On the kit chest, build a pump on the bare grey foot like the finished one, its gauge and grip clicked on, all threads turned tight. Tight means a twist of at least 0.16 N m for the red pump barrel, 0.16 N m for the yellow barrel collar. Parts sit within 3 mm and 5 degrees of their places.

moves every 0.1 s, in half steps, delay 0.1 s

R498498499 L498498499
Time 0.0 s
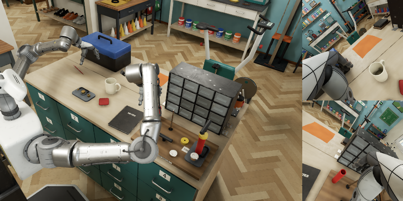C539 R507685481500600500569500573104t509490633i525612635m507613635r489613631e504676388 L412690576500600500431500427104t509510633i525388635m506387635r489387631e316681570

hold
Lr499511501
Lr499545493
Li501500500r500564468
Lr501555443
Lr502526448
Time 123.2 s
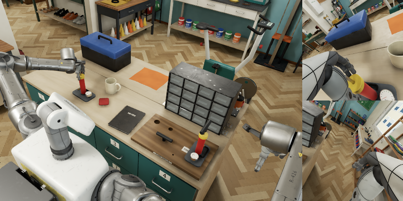C539 R614664375500600500581500558104t509490633i525612635m507613635r489613631e553629285 L396714567501600499519499402052t513483634i526415635m507415635r489456571e339645481

L498498499501394503500e587492553
L499498497499394502500
L499496497498394504500e603498550
L500498496498394504500
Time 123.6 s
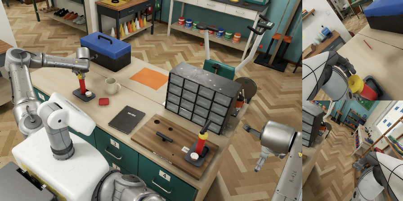C539 R615665375500600500581500558104t509490633i525612635m507613635r489613631e553629284 L395714567502600500583499445052t513483634i526415635m507415635r489456571e357644491

L502496496498394504500e606510538
L501498498499394502500t501496500i500504500m500504500
L501498498499396502500t500495500i500502500m500503500e620512530
L500500496497408501500t501485498i499507499m499507498r500500497e619506520
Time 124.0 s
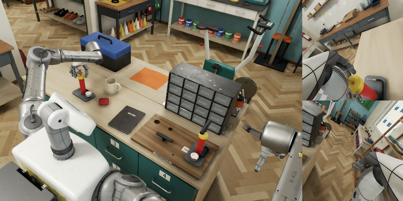C539 R615665375500600500581500558104t509490633i525612635m507613635r489613631e553629284 L396714567501600501599499511051t513483634i526416635m507416635r489456571e372646497

L502492496499430502500t500499500i500501500m500501500r500501500e597514513
L500494496499458502500t500493499i500504500m500504499r500500499e561522509
Lt499503501i500499501m500499501r500500502
L497498496500496500500
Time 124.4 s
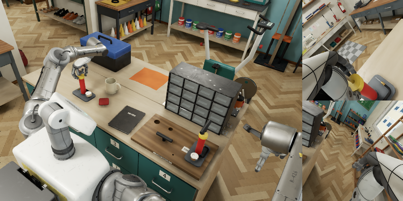C539 R615665375500600500581500558104t509490633i525612635m507613635r489613631e553629284 L396714567499600500579500561041t514477634i526420635m507420635r489457570e391648500

Lt500502500i500500501
Lt501487498i500507499m500505499r500500499
Lt502475494i499513497m500511497r500500497
Lt503469491i498516496m500515496
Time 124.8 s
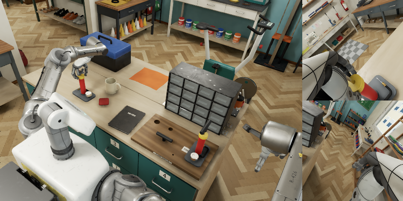C539 R615665375500600500581500558104t509490633i525612635m507613635r489613631e553629284 L396714567499600500578500562039t514476634i526421636m507421635r489457571e391648500

Lt501479494i499511497m500509497r500500497
L496498498500514500500t501481495r500500497
L496500498500536500500t501480495r500500497
L494500499501562498500t501479495i498512498r500500497
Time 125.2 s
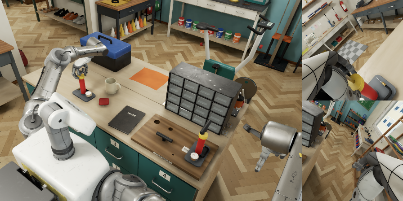C539 R615665375500600500581500558104t509490633i525612635m507613635r489613631e553629284 L396714567499600500583501555037t514475634i526421635m507422635r489457567e388646499

L494500499501588498500t501477494m500509497r500499497
L496500500500600500500t502474493i498514497m500511497r500499497e422458472
L495500502500604500500t502471491i498515496m500512496r500499497
L495502502500606500500t502472491r500499497
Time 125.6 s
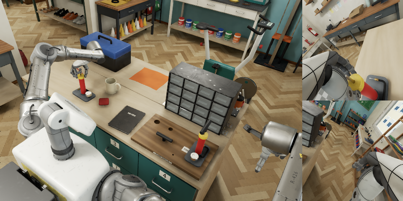C539 R615665374500600500581500558104t509490633i525612635m507613635r489613631e553629284 L396714567499600500600501492037t514475634i525421635m507423635r489456563e370637493

L496502503501606498500t502471491e404492463
L496502503499606497500t502471491r500499499
L496504503501604498500t502471491r500498499
L498504504501604498500t502471491e414516457
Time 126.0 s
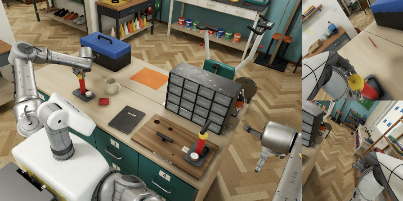C539 R614665374500600500581500559104t509490633i525612635m507613635r489613631e553629285 L395714567499600499564500423037t514475634i525422635m507423634r489455561e349638484

L499504502499606497500t502471491
L501504503499604497500t502471491i499514497
L501504503502602496500t502471491
L500504500502596496500t502471491
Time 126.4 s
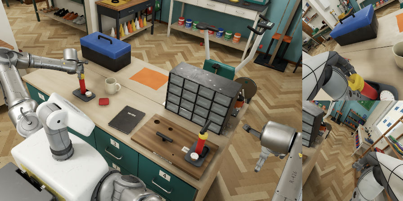C539 R614664374500600500581500559104t509490633i525612635m507613635r489613631e553629285 L395714567499600499491499400037t514475634i525422635m507423634r489453560e335641476

L502504501499584497500t502471491m500511497
L502506501498574499500t502471491
L502506501500572500500t501471491e511520517
L502506501500576500500t501471491e515538528
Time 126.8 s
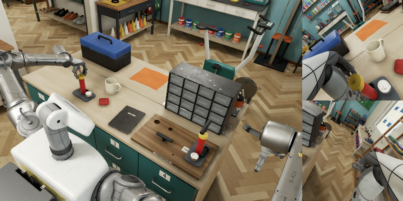C539 R614665374500600500581500558104t509490633i525612635m507613635r489613631e553629285 L395714567499600500434499424036t514475634i526422635m507423634r489453560e335643477

L502506501498580499500t501471491
L503506499496590498500t501471491
L505506498496596498500t501471491
L505508498497584496500t501471491
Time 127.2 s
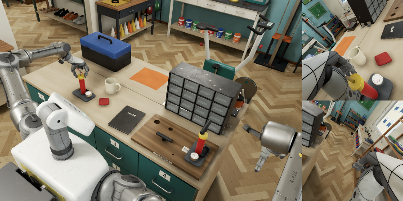C539 R614664374500600500581500558104t509490633i525612635m507613635r489613631e553629285 L395714568499600501405499469036t514475634i526422635m507423634r489453560e340648483

L505508496496564498500t501471491
L504506493497538501500t501471491m500509497
L502506492t501471491i499515497
Lt501471491m500507498
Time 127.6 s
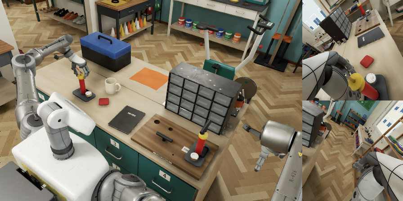C539 R614665375500600500581500558104t509490633i525612635m507613635r489613631e553629284 L396715568500600501401500517036t514475634i525422635m506426633r489453560e353655492

Lt501471491
L498506490497504501500t501467489i499517496m501509498
L499508493497510501500t502463486i499519495m501511497
L501510494497516501500t502462486i499520495
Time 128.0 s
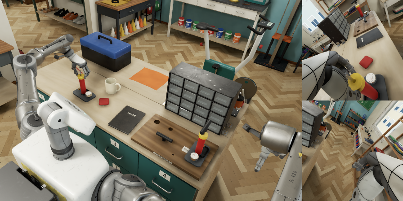C539 R614664375500600500581500558104t509490633i525612635m507613635r489613631e553629284 L396715568501600500402500518035t514475634i525422635m506426634r489453560e354655493

L501510494499518502500t502462486
L500512491499518502500t502463486i498520495
L498512490499514502500t502463486
Lt504463486i498519495m500511496
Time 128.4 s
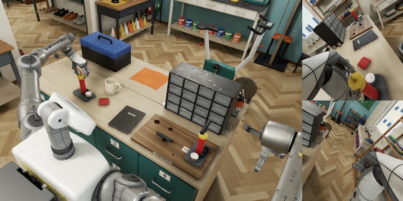C539 R615665375500600500581500558104t509490633i525612635m507613635r489613631e553629284 L396715568501600501404501529034t514474634i525422635m506428633r489453560e358657495

Lt504463486
Lt504463486
Lt504463486
L498512492497510501500t504463486
L498514492497518501500t504463486
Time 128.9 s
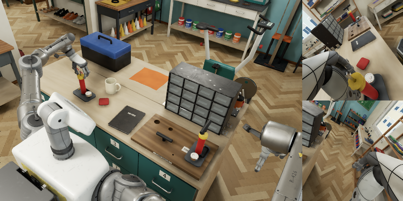C539 R614665375500600500581500558104t509490633i525612635m507613635r489613631e553629284 L396715568501600501405501531033t514475634i524422635m506428633r489453560e359657495

L499516493498520504500t504463486
L498516492498520504500t504463486
L498516492t504463486
L498514492499506502500t504464486
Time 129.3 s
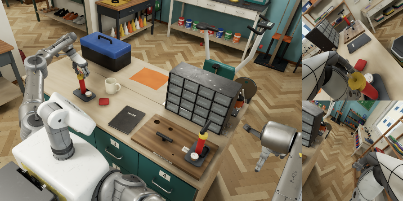C539 R615665375500600500581500558104t509490633i525612635m507613635r489613631e553629284 L396715568501600501409500542030t515473633i524423635m506431631r489453560e364659497

Lt503465487
Lt503465487
Lt503466487
Lt503466487m500504499
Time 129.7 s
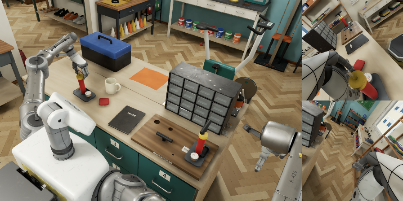C539 R614665374500600500581500558104t509490633i525612635m507613635r489613631e553629284 L396716568500600501410500544028t515472633i525422635m506434631r489453560e365659497

L498512495497508501500t503466487
L498514495497516501500t503466487
L498516495499518502500t503466487
L499516493499518502500t503466487
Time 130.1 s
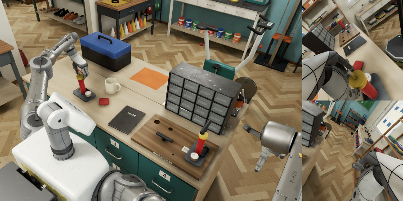C539 R615665374500600500581500558104t509490633i525612635m507613635r489613631e553629284 L396716568500600500414500550027t515471633i524422635m506435631r489453560e369660499

Lt503467487
Lt503467487
L499504493500502500500t502476490i499515496m500507498
L500496491t500487496i499510498m500507499
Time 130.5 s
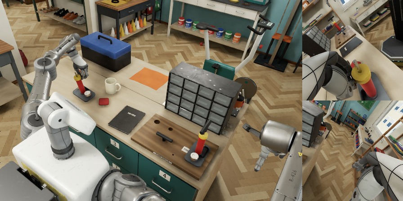C539 R614664375500600500581500558104t509490633i525612635m507613635r489613631e553629284 L396718568500600500417500556000t520447625i524437632m506439629r489453560e373662500

L500496491t500487496i499511498m500507499
Lt496518508i502493503m501491506r500504511
Lt497515508i502496503m501493506
L500498496500500500500t498510507i501499502m500497505
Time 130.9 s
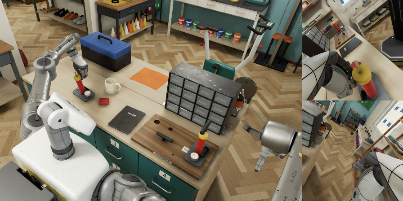C539 R615665375500600500581500558104t509490633i525612635m507613635r489613631e553629284 L396718568500600500418500557005t518456632i525433635m507437634r489457568e373662500

Li500498500
Lt501495500m500505500
Lt501494500m500506500
L497500494
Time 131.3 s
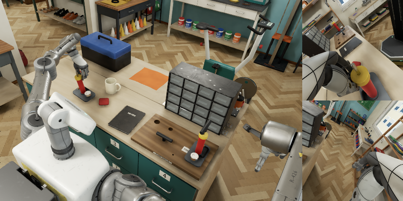C539 R614664375500600500581500558104t509490633i525612635m507613635r489613631e553629284 L396718568500600501418499557006t517458635i525431635m507441636r489457571e373662500

Lt501494498i500502500m500502499
L498500495t500498498i501500500m500496499
L500500496t498512500i500492501m500484501
L502500496t496525500i500485500m500473501
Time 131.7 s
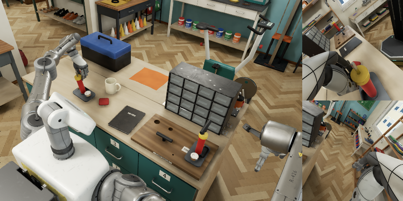C539 R614665375500600500581500558104t509490633i525612635m507613635r489613631e553629284 L396718568500600501418499557009t517458635i526429636m507438635r489457571e374662500

L502498496t496528500i500484500m500475501
L501498498t497522497i500488499m500483499
L503498499t498511498i500495499
L505498503t500503499
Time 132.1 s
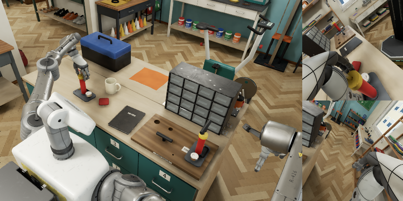C539 R614664375500600500581500558104t509490633i525612635m507613635r489613631e553629284 L397718569500600500418500557059t512488633i526412635m507413635r489457571e378663501

L504498502
Re506504501 L508502498t500498500e520518504
L506502497500502500500
L500500496
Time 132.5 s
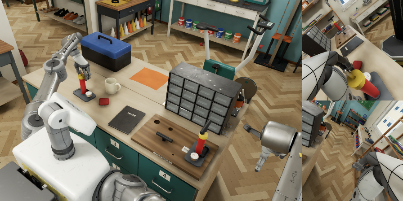C539 R615665375500600500581500558104t509490633i525612635m507613635r489613631e553629284 L398718570500600501418500557059t512487633i526412635m507412635r489457571e384665502

L498498495500500500500
L499498497500498500500
Le488520501
Le496526503
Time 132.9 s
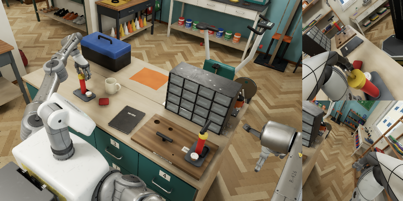C539 R615665375500600500581500558104t509490633i525612635m507613635r489613631e553629284 L398718570500600501417500556059t513487633i526412635m507412635r489457571e384667502

L497498496e512522502
Re506502501 L499498497500496500500e502522501
L497496496500490500500e462528498
Re507502504 L495494493498482499500e429538489
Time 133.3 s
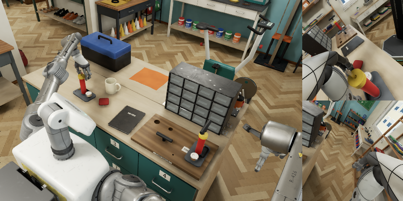C539 R615665375500600500581500558104t509490633i525612635m507613635r489613631e553630285 L398717571500600501416500553059t513487633i526412635m507412635r489457571e380671502

L493494487498472499500e407544483
L491490486501466498500e406536477
L491494486501464498500e418526475
L495490488499464497500
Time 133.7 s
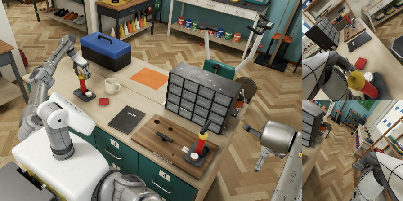C539 R614664375500600500581500558104t509490633i525612635m507613635r489613631e553629284 L396716569499600500405499532059t513487633i526412635m507412635r489457571e360679497

L495490488499464497500
L495492488499468497500
L497494489499474497500
L498496492501484498500
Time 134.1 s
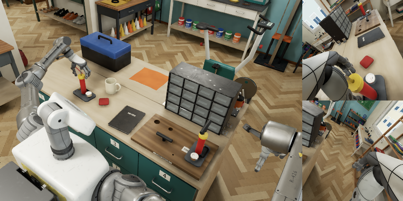C539 R614664375500600500581500558104t509490633i525612635m507613635r489613631e553629284 L396715567500600500400500509059t513487633i526412635m507412635r489457571e348681492

L497496496501492498500
hold
hold
hold
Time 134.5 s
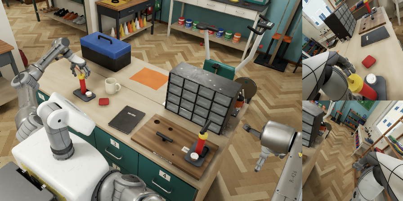C539 R614665375500600500581500558104t509490633i525612635m507613635r489613631e553629284 L396714567501600500400501505059t513487633i526412635m507412635r489457571e347681491

L500500496500494500500t500497500i500503500m500503500
L501500494500488500500t501495500i500505500m500505500
L498500495500484500500
L497500496500484500500t500500501i500500501m500501500
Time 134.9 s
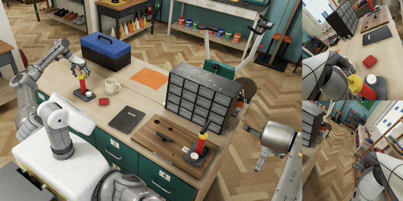C539 R614664375500600500581500558104t509490633i525612635m507613635r489613631e553629284 L396715567500600500400500497051t513483633i526416635m507416635r489457571e344681489

L499500497t500491499i500504500m500504499r500499499
Lt500500501i500501500m500501500r500500501
Lt500498500r500500501
Lt500490498i499506499m500506499r500500499
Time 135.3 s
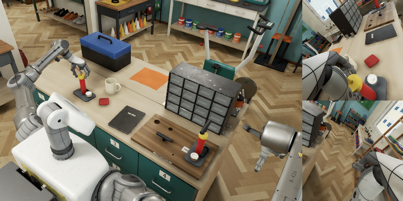C539 R614665375500600500581500558104t509490633i525612635m507613635r489613631e553629284 L396715567500600500400500494047t513481634i526418635m507418635r489457571e342681488

Lt502474494i499513498m500513497r500500497
Lt504462488i498520496m499519494
Lt503466488m499518494r500500497
L499498497500502500500t503464488i498519496m499520494r500500497
L499500497500508500500t503465487r500500497
